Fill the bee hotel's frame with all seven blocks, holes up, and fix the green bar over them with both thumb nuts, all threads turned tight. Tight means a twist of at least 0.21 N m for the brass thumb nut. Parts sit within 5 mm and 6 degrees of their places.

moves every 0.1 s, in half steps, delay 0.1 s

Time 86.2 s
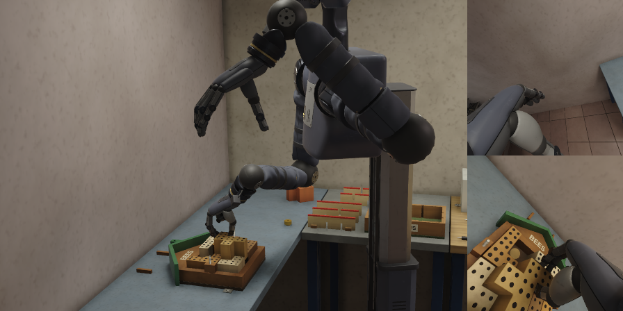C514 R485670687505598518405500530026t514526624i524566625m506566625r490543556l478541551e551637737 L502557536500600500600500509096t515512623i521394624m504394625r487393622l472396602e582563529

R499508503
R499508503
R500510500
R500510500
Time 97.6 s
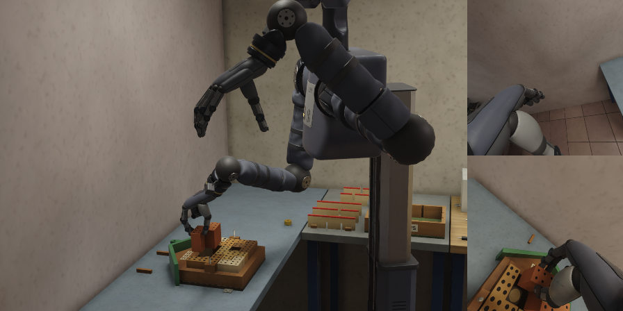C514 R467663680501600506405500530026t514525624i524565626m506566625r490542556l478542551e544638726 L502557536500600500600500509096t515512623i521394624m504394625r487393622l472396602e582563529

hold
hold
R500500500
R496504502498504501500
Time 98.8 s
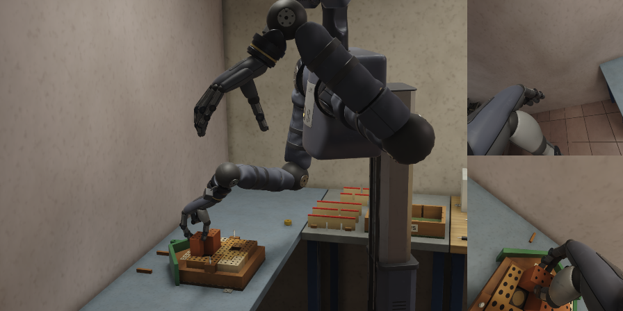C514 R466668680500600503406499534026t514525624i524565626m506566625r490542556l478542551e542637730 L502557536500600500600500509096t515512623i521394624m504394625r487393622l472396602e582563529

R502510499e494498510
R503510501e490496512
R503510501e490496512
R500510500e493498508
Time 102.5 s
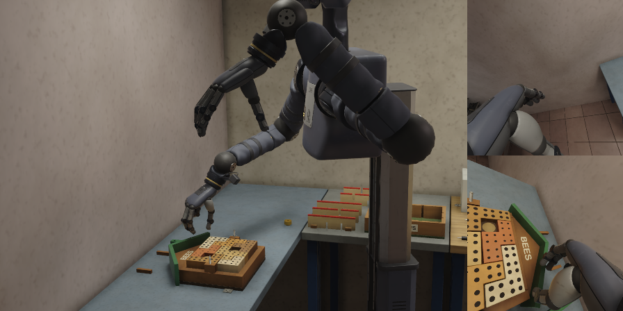C514 R466673715499600502415500447040t515519624i523574625m506574625r490540566l478539558e540609783 L502557536500600500600500509096t515512623i521394624m504394625r487393622l472396602e582563529

R498500578497454499500l501501501
R499506568499456498500
R498516557499458498500
R498526548500458500500
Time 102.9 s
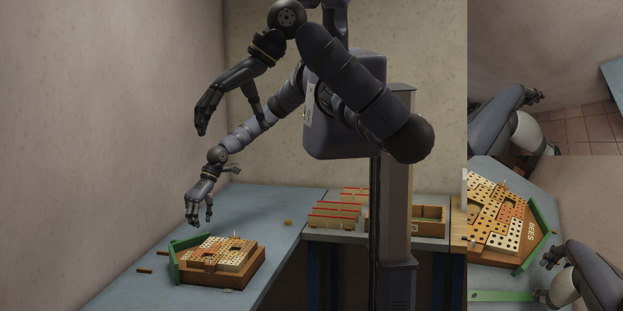C514 R466674731500600501439500421039t515519624i523573625m506574625r490540566l479539560e535590794 L502556536500600500600500509096t515512623i521394624m504394625r487393622l472396602e582563529

R500544534500456500500
R500566513499456498500
R501572502499466498500
R499558498
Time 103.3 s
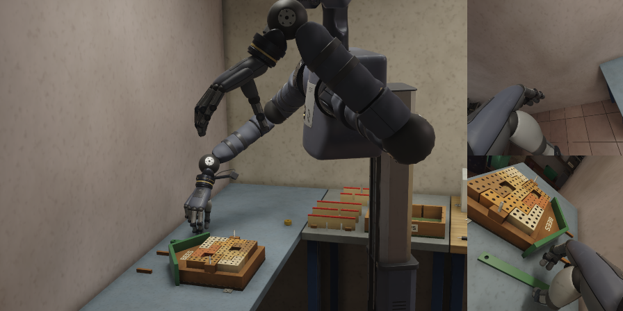C514 R466685737501600500466500406039t515519624i523573625m506574625r490540566l479539560e532594791 L502556536500600500600500509096t515512623i521394624m504394625r487393622l472396602e582563529

R502536499
hold
R503502501
R500500500
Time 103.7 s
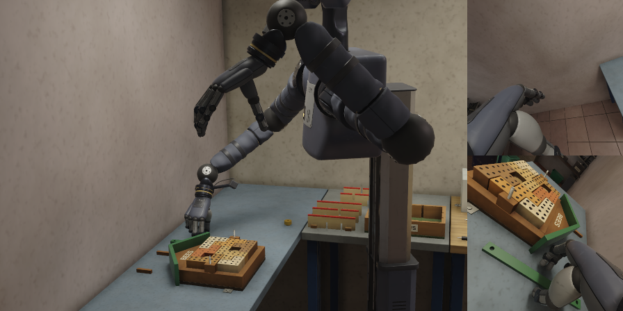C514 R466691737500600500469500405039t515519624i523573625m506574625r490540566l479539560e531601786 L502557536500600500600500509096t515512623i521394624m504394625r487393622l472396602e582563529

hold
R498502501t500505500i500495500m500495500
R498508501
R500512500t500505500i500495500m500495500
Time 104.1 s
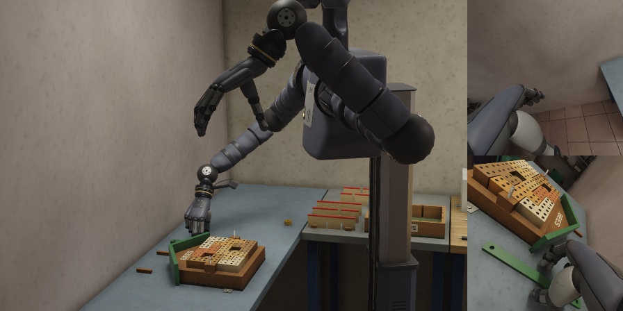C514 R466692737500600500469500405035t515522624i523571625m506572625r490540566l479539560e531601786 L502557536500600500600500508096t515512623i521394624m504394625r487393622l472396602e582563529

R501516502t500505500i500495500m500495500
R501514502t500504500i500495500m500495500
R500508500t500504500i500495500m500495500
R500504500t500505500i500495500m500495500
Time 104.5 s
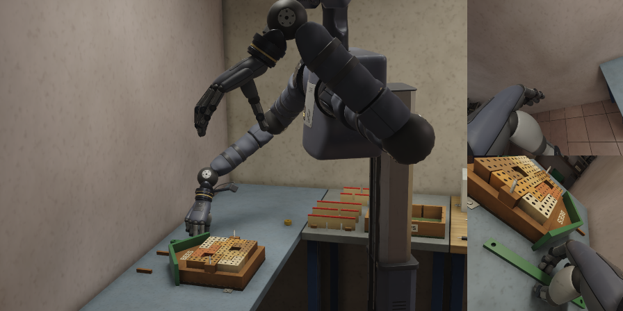C514 R466695737500600500469500405023t515527625i523565625m506565625r490540566l479539560e531603785 L502556536500600500600500509096t515512623i521394624m504394625r487393622l472396602e582563529

R500502500i500495500m500495500
Rt499505500i500495500m500495500
Rt499506500i500495500m500495500
Rt500503499i500499499m500499499
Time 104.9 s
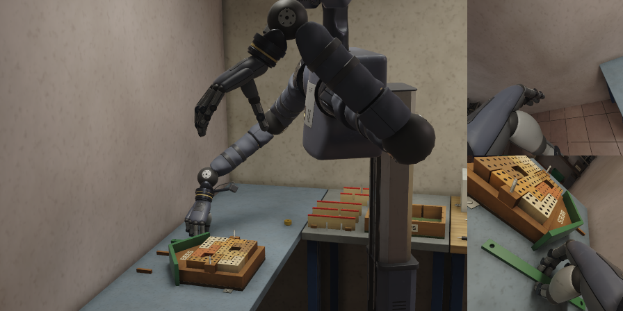C514 R466695737500600500469500405016t515529625i524560626m506560626r490540566l479539560e531603785 L502556536500600500600500508096t515512623i521394624m504394625r487393622l472396602e582563529

Rt500511497i499497499m500497498r500500499l500500499
Rt501518494i499493497m499494496r500500497l500500497
Rt502522493i498490497m499491496
R500486500r500500497
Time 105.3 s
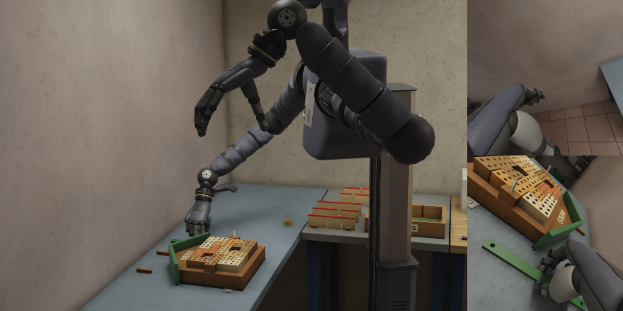C514 R466695737500600500469500405014t515531624i524560625m506560625r490540564l479539558e531603785 L502557536500600500600500509096t515512623i521394624m504394625r487393622l472396602e582563529

R499460498i498490496m500490496r500500497l501501498
R499432498498488501500i499489496l501501498
R502416495498466501500r500500497l501501498
R506410486500450500500r500500497l500500498
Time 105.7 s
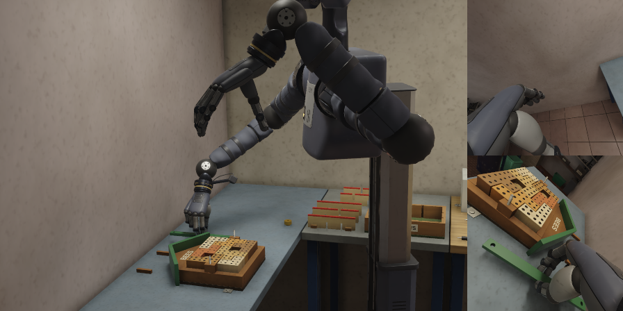C514 R466685737500600500476500403013t516532625i524559625m507559625r490540561l479540555e531598788 L502556536500600500600500509096t515512623i521394624m504394625r487393622l472396602e582563529

R511416469500444500500
R518430452500442500500r500501497l500500498e465484493
R525450435501440497500
R528468424501440497500
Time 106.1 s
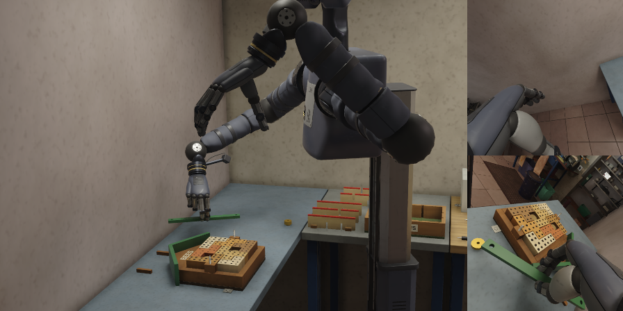C514 R469668729499600500517500402013t516532625i524559625m507559625r490541558l479540553e526593789 L502556536500600500600500509096t515512623i521394624m504394625r487393622l472396602e582563529

R532484418500440500500t502520493r500501498l500501498
R532494415500440500500
R532498415499440498500
R531500414499440498500r499502499
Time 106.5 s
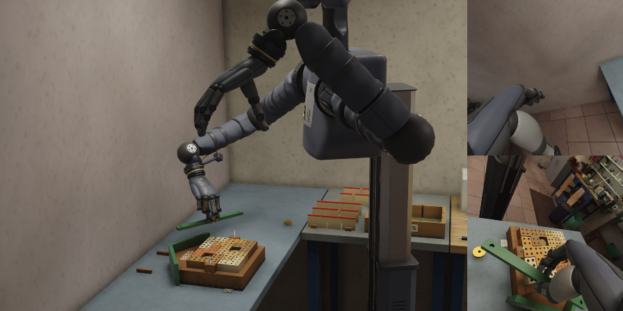C514 R476665711500600500559500419013t516532625i524559625m507559625r490542556l478541551e517598781 L502556536500600500600500509096t515512623i521394624m504394625r487393622l472396602e582563529

R531502414500440500500
R533506417500442500500
R531510421500444500500e452518421
R526516437500454500500e461514430
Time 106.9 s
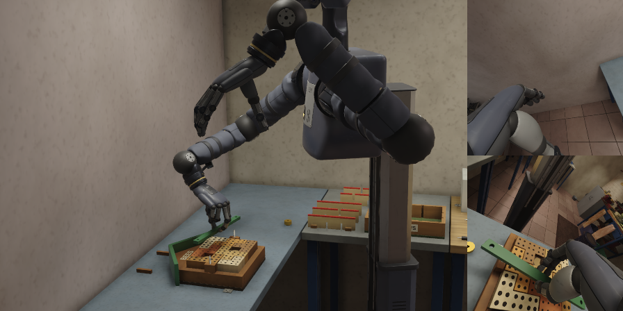C514 R483666693500600500588500452013t516532625i524559625m507559625r490543556l478541551e506604765 L502557536500600500600500509096t515512623i521394624m504394625r487393622l472396602e582563529

R516522458500472500500
R509520479499488498500
hold
R501502502
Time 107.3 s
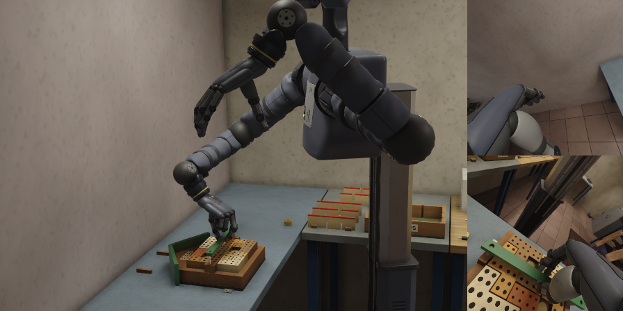C514 R486670685500600500595500470013t516532625i524559625m507559625r490543556l478541551e500607754 L502557536500600500600500509096t515512623i521394624m504394625r487393622l472396602e582563529

hold
hold
hold
R498502501498502501500
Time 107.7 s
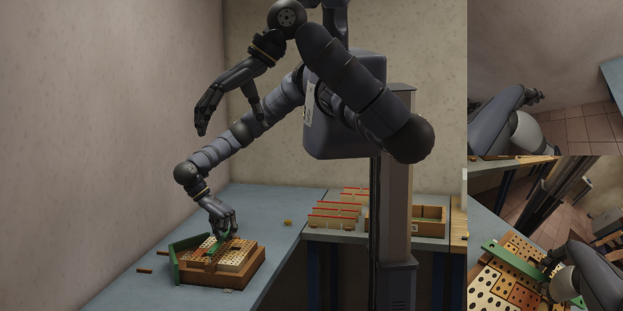C514 R486670685500600500595500470013t516532625i524559625m507559625r490543556l478541551e500607754 L502556536500600500600500509096t515512623i521394624m504394625r487393622l472396602e582563529

R498502501498504501500
R498502501
R500504500
R500506500
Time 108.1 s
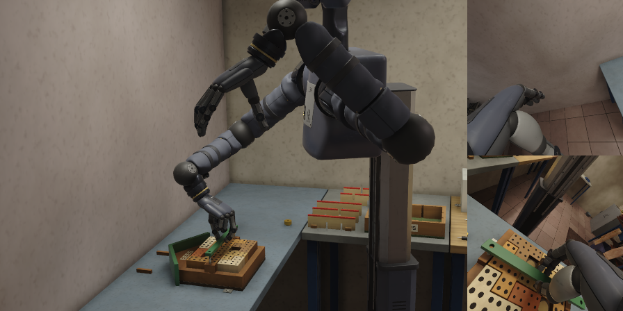C514 R485670685500600499595500468013t516532625i524559625m507559625r490543556l478541551e501607755 L502556536500600500600500509096t515512623i521394624m504394625r487393622l472396602e582563529

R500508500
R500508500
R500510500
R501510502
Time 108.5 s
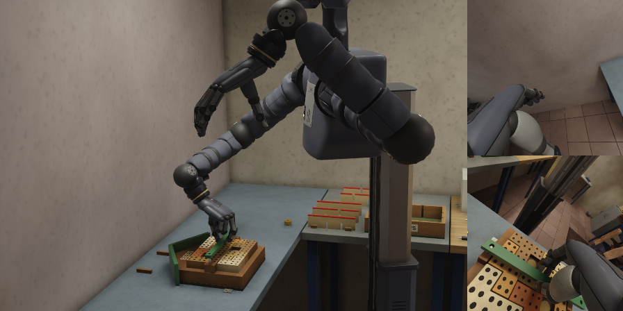C514 R485672685500600499595500468013t516532625i524559625m507559625r490543556l478541551e501608754 L502557536500600500600500509096t515512623i521394624m504394625r487393622l472396602e582563529

R501510502
R500510500
R502510499t503520493
R500510500
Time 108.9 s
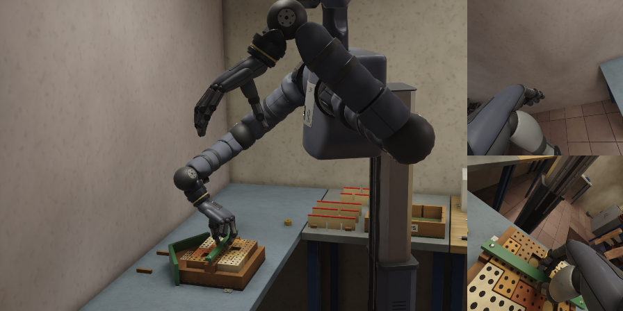C514 R485675685500600499595500468013t516532625i524559625m507559625r490543556l478541551e502608754 L502556536500600500600500509096t515512623i521394624m504394625r487393622l472396602e582563529

R500510500
R500510500
R500508500
hold
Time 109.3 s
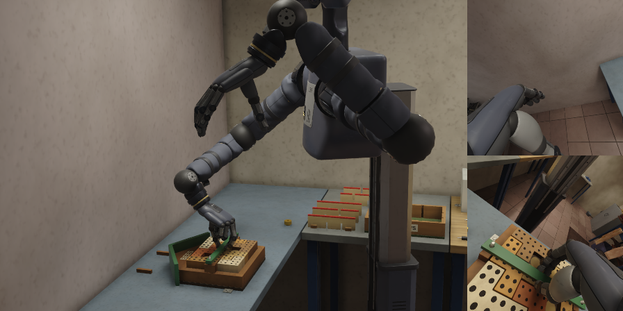C514 R485677685500600499595500468013t516532625i524559625m507559625r490543556l478541551e502609753 L502557536500600500600500509096t515512623i521394624m504394625r487393622l472396602e582563529

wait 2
R501502502t501511497i499495498m499495498
Rt499500500i500499500m500499500
Rt500498500i500502500m500502500
R501496502t500498500i500503500m500503500
R505476509500496500500t500497500i500504500m500504500
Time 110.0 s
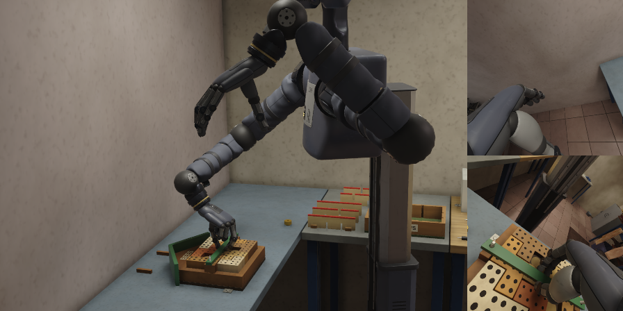C514 R486677685500600499595500468016t515529625i524560625m507560626r490543556l478541551e502609753 L502556536500600500600500509096t515512623i521394624m504394625r487393622l472396602e582563529

R510456524500490500500t500493500i500508500m500508500r500499502l500499501
R523456553501482502500t500489500i500513500m500513500r501496503l501497503
R536466578502474499500r500499505l501498505
R546480591502470499500r500499504
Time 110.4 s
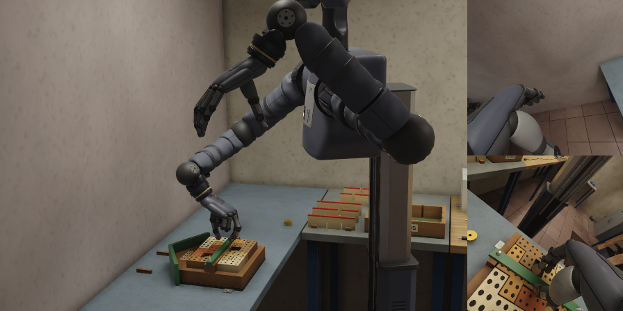C514 R488670691499600499597501475030t515523625i524568625m507569625r490542557l478540552e503606759 L502557536500600500600500509096t515512623i521394624m504394625r487393622l472396602e582563529

R547492595500470500500t500498500r500500507l500500503
R546502596500470500500i499501500l500501503
R543512595502472499500l500500503
R540534585501472497500
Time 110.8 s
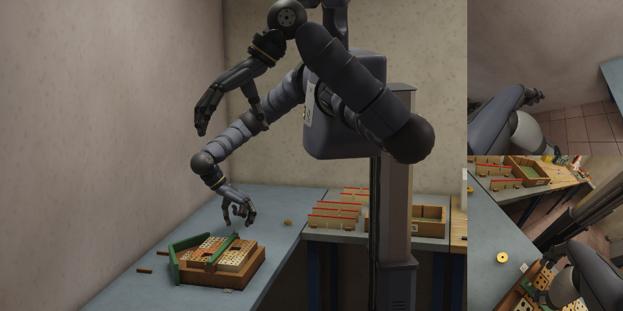C514 R498668711499600499600501497043t515518625i524575625m507575625r490540564l478539557e510600774 L502556536500600500600500508096t515512623i521394624m504394625r487393622l472396602e582563529

R535558572502472499500e525492525
R524576551502476499500l501500501
R511582530502482499500
R506568512
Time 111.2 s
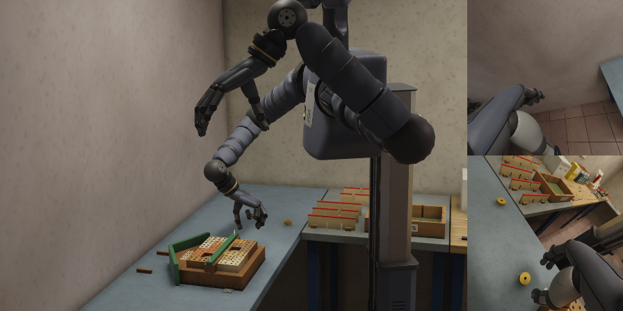C514 R505679727500600500599500517043t515518625i523575625m507575625r490540566l478539559e516598780 L502556536500600500600500509096t515512623i521394624m504394625r487393622l472396602e582563529

R502546504
R500522500
hold
hold
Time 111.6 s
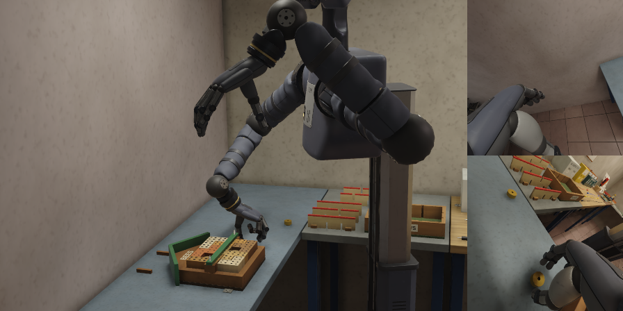C514 R506690729500600500598500521043t515518625i523575625m507575625r490540566l479539559e516603777 L502557536500600500600500509096t515512623i521394624m504394625r487393622l472396602e582563529

hold
R500516500t500505500i500496500m500496500
R500532500t500506500i500495500m500495500
R500526500t500506500m500495500
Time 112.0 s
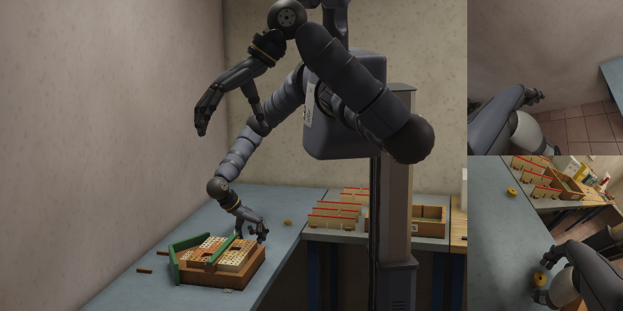C514 R506692729500600500598500521039t515520625i523574625m506574625r490540566l479539559e517603776 L502556536500600500600500508096t515512623i521394624m504394625r487393622l472396602e582563529

R500510500t500506500i500495500m500495500
Rt500505500i500495500m500495500
Rt499506500i500495500m500495500
Rt499506500i500495500m500495500
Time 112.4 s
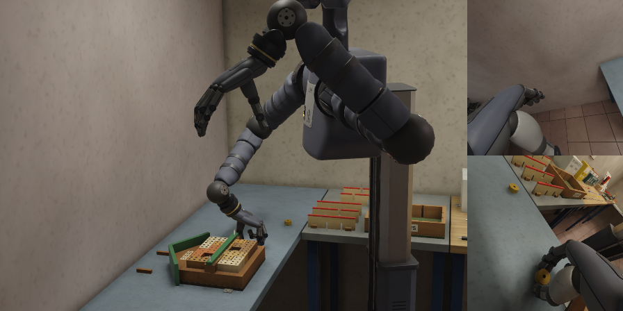C514 R506695729500600500598500521026t516526625i523567625m506567625r490540566l479539559e517605775 L502557536500600500600500509096t515512623i521394624m504394625r487393622l472396602e582563529

Rt500506500i500495500m500495500
Rt500500499i500495500m500499499
Rt501508497i500498499m500497498
Rt501516495i499496498m499494497r500500497l500500498
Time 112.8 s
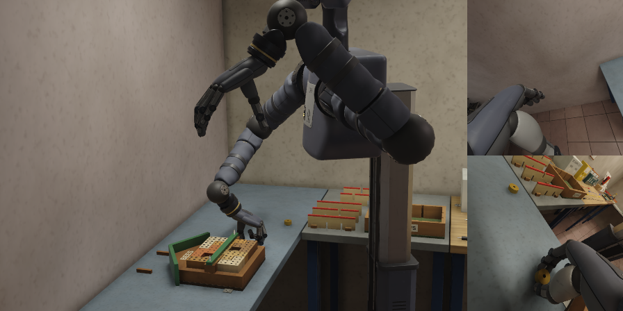C514 R506694729500600500598500521022t515527625i524563626m507565626r490540566l479539559e517605775 L502557536500600500600500509096t515512623i521394624m504394625r487393622l472396602e582563529

hold
Rt501514497i499495499r500500497l501500497
R500496500m500493498r500500497l501500497
R500478500t501512497r500500497
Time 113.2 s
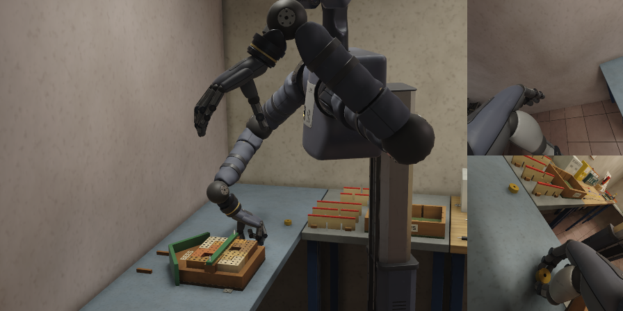C514 R506694729500600500598500521020t515530624i523565625m506565625r490540563l479539557e517605775 L502557536500600500600500509096t515512623i521394624m504394625r487393622l472396602e582563529

R500456500i499494498r500500497l500500498
R499432498r500500497l500500498
R496414497
R493406490t501514496i499494498m500492497r500501497l500501498
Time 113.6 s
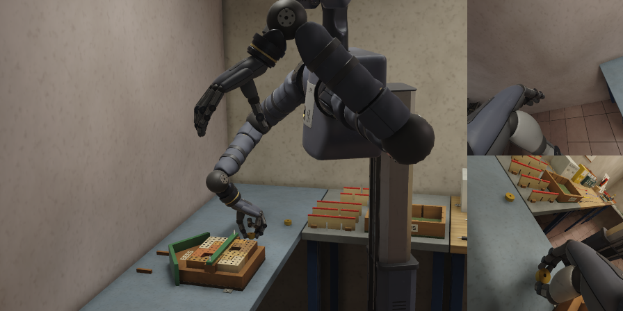C514 R506683728500600500598500521020t515530625i523564625m506565626r491540559l479539554e517601778 L502557536500600500600500509096t515512623i521394624m504394625r487393622l472396602e582563529

R487412480t501516495i499493498m500491497
R474432459t501517494i499492497m500490496
R460454442r499501499l500501499
R454484434i499492498
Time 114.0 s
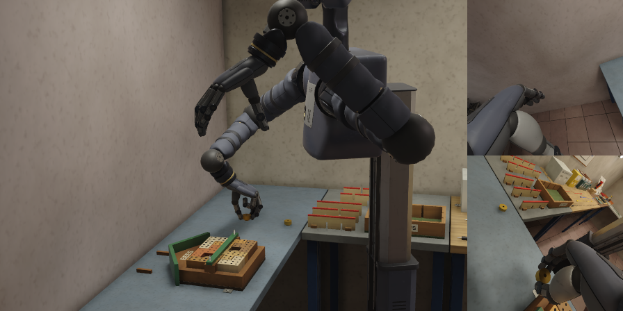C514 R502666722500600500598500521019t515530624i523564625m507565625r491541557l479540552e514596780 L502556536500600500600500509096t515512623i521394624m504394625r487393622l472396602e582563529

R457508439t502517495r499501499l500501499
R471522458
R488524481t502515496i499494498m499492497r500502499
R497516495t501513496i499495498m499493497
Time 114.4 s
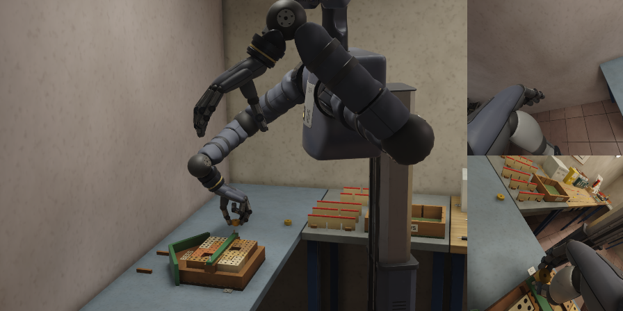C514 R494668711501600501598499521019t515530624i524564625m507565625r490542556l478542551e506601769 L501557536500600500600500509096t515512623i521394624m504394625r487393622l472396602e582563529

Rt501512497
hold
Rm500493498
hold
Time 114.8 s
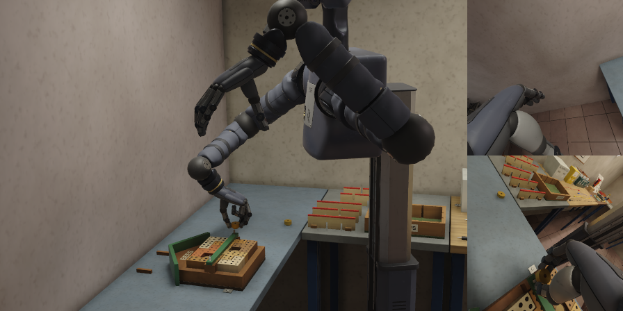C514 R494669711500600500598500521020t515530624i523564625m506565625r490543556l478542551e505602767 L502556536500600500600500508096t515512623i521394624m504394625r487393622l472396602e582563529

R496500500
R492502502
R494504501
R498504501
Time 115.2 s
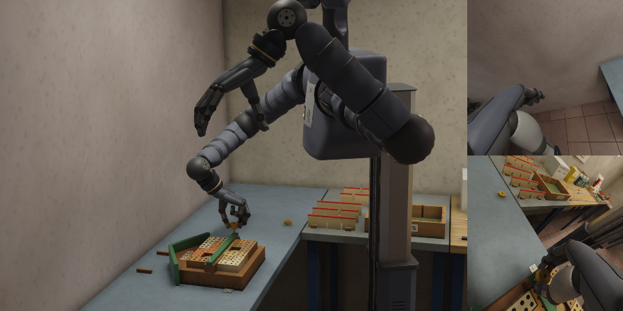C514 R493670711500600500598500521020t515530624i523564625m506565625r490543556l478542551e505602767 L502556536500600500600500509096t515512623i521394624m504394625r487393622l472396602e582563529

R500504500
R500506500
R500508500
R500510500
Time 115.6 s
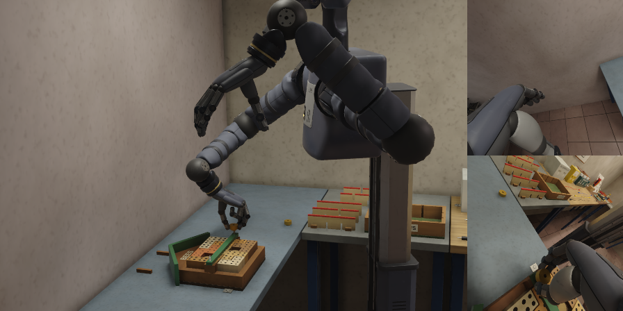C514 R493671711500600500598500521020t515530624i523564625m506565625r490543556l478542551e505602767 L502557536500600500600500509096t515512623i521394624m504394625r487393622l472396602e582563529

R500510500
R500510500
hold
hold
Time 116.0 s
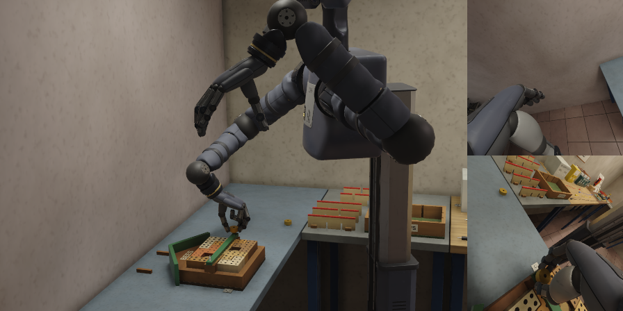C514 R493673711500600500598500521020t515530624i523564625m506565626r490543556l478542551e505603766 L502556536500600500600500509096t515512623i521394624m504394625r487393622l472396602e582563529

R500500500
Rt501514496i499494499m500492497
Rt501511497i500495499m500493497
Rt500504499i500498499m500498499
Rt500499500i500501500m500501500
Rt500498500i500503500m500502500
Rt500497500i500504500m500503500
Rt500496500i500504500m500504500
Rt500493500i500505500m500506500r500498504l500500503
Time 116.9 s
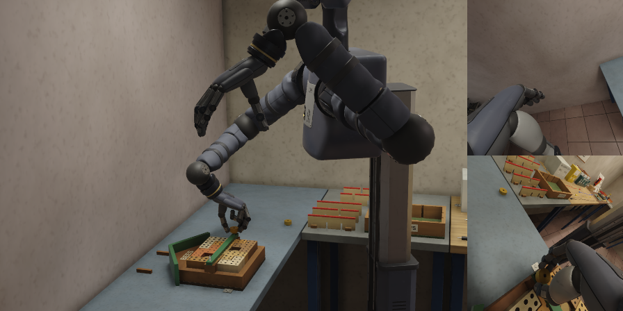C514 R493673711500600500598500521025t515528625i524567625m506568626r490543556l478542551e505603766 L502556536500600500600500509096t515512623i521394624m504394625r487393622l472396602e582563529

Rm500504500l500499503
Rr500498507l501498506
Rt500499500r500500504
R504500503r500500504l500500503
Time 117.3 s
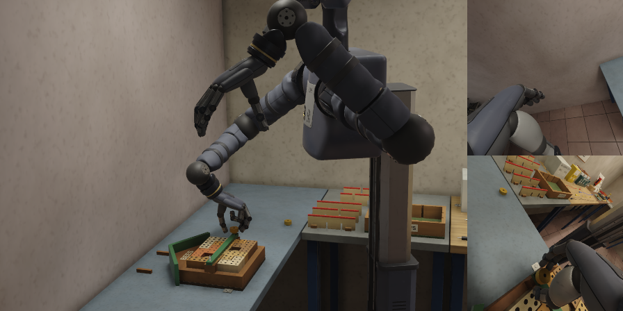C514 R493673711500600500598500521036t515521625i524571625m506573626r490541560l478540554e505603766 L502557536500600500600500509096t515512623i521394624m504394625r487393622l472396602e582563529

R517500516r500500502l500500502e508490519
R532500526r500500502l500500502
R534500527r500500502l501499502
R534500518
